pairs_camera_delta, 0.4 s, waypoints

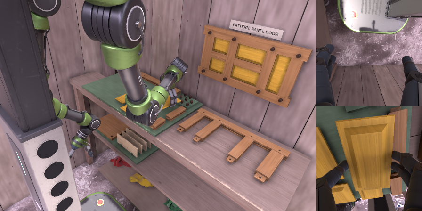R 44 -27 1235, -3 85 53, 64 42 -64, 78, tips 0 -47 145, 12 48 146, -12 48 146. L -446 300 1256, -17 89 43, -67 22 -71, 126, tips 0 75 145, 12 -74 147, -12 -74 147. Base. Camera 1574, 5 -84 -54

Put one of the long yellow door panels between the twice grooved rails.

R: position x=+53 y=+53 z=-100 rotation rx=-1.4 ry=+23.8 rz=+15.5 grip=-15 thumb thumb_x=+0 thumb_y=+24 thumb_z=-3 index index_x=+0 index_y=-21 index_z=-2 middle middle_x=+0 middle_y=-21 middle_z=-2 | L: position x=+0 y=+0 z=-1 | base forward=+0 left=+0 turn_left=+0.0
